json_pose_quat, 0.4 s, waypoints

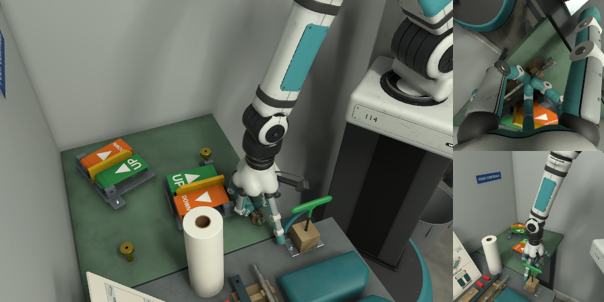R 391 -212 16, 5 -4 -100, 72 -69 6, 3, tips 0 -9 133, 102 -33 138, 6 7 133, -6 8 134, -102 -34 138. Base. Camera 918 59 754, -61 -40 -69, -54 84 0
{"arm": {"position": [0.391, -0.212, 0.016], "rotation": [0.027, 0.918, 0.395, 0.015], "gripper": 0.003, "thumb": [0.000, -0.009, 0.133], "index": [0.102, -0.033, 0.138], "middle": [0.006, 0.007, 0.133], "ring": [-0.006, 0.008, 0.134], "little": [-0.102, -0.034, 0.138]}, "base": [0.000, 0.000, 0.000]}

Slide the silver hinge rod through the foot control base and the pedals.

{"arm": {"position": [0.391, -0.214, 0.037], "gripper": 0.000, "thumb": [0.000, -0.003, 0.129], "index": [0.093, -0.030, 0.143], "middle": [0.002, 0.003, 0.129], "ring": [-0.002, 0.002, 0.129], "little": [-0.095, -0.030, 0.143]}}
